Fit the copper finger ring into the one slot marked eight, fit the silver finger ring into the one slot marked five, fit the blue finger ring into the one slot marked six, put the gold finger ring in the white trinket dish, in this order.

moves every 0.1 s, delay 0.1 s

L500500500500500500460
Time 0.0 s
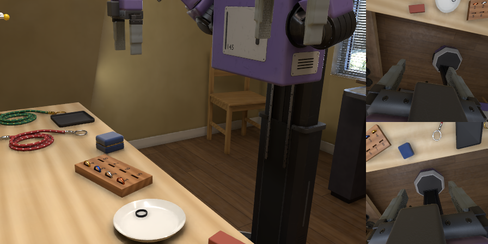C518 R463528485500600500449500586094e473461568 L539510392500600500448500586094e565440471

L492505502500504500460
L480512503500511500460
L466521506500518500460
L455528507500521500468
L449532508500521500500
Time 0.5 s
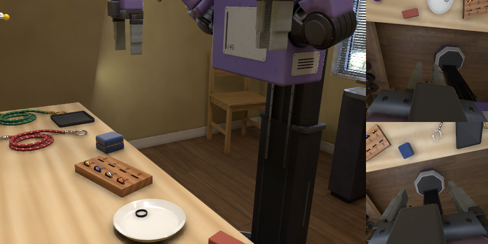C518 R463528485500600500449500586094e473461568 L532515394500600500461500592020e563441470

L446533509500521500500
L446534509500521500500
L446533509500522501500e473517488
L446534509500521501500
L445534509500521501500
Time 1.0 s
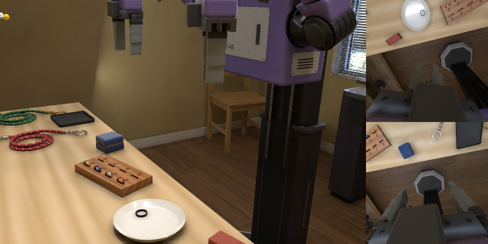C518 R463528485500600500449500586094e473461568 L509529398501600500492500600020e553447465

L446535509500521501500
L447536509500522501500
L449538508500522501500
L451541508499521501500
L454544507499521501500
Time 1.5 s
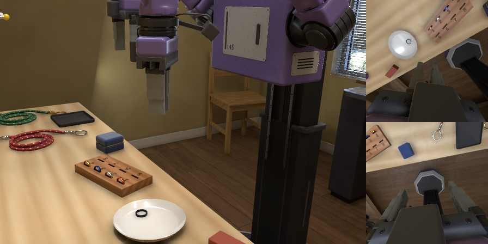C518 R463528485500600500449500586094e473461568 L486545402501600501524499597020e541457458

L457548507499521501500
L465550505500521501500
L473552504500521501500e479540489
L484546502500521501500
L491537502499522501500
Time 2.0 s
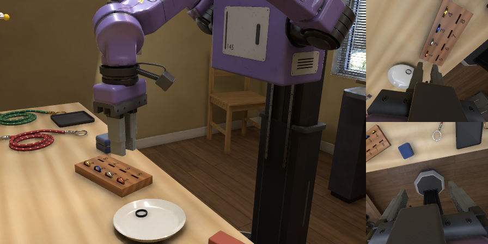C518 R463528485500600500449500586094e473461568 L470566404501600501552499585020e531474452

L497523500499517501500
hold
L500504500500503500500
L500500500500501500500
L500500500
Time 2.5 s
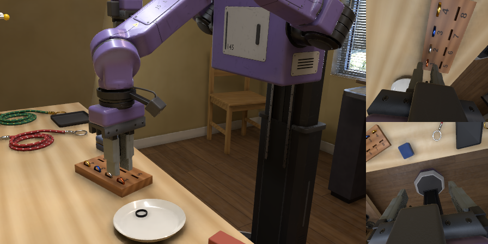C518 R463528485500600500449500586094e473461568 L469574405500600500567500574020e528480450

hold
hold
L501504500
L501510500500499500500
L501514500
L500514500
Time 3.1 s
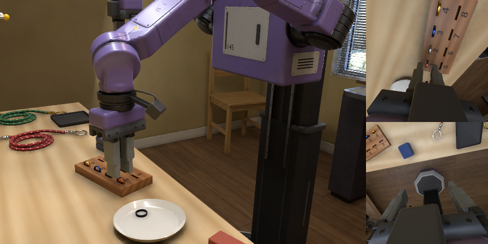C518 R463528485500600500449500586094e473461568 L469576405500600500567500574020e528481450

L500510500
L500507500
hold
hold
hold
